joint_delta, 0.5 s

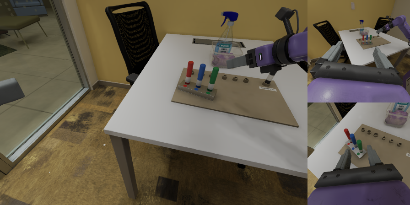R joints 154 95 68 116 61 92 -10, 487 -420 914, 82 9 -57, 11 -99 0, 50. L joints 121 87 109 134 111 43 -16, 378 139 1024, 57 -82 -8, -81 -55 -20, 94. Torso joints 400. Base. Camera 131 -25 1126, 73 -22 -65, -29 -96 0

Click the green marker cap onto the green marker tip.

done
